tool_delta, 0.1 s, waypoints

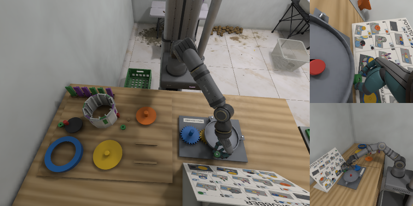R 293 727 175, -29 94 -18, 54 0 -84, 10, tips 8 24 104, 14 56 104, 5 38 52. Base. Camera 1621, 0 85 53, 100 0 0

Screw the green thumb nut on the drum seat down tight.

R499500500504499508490t517545469i509457471m500500500
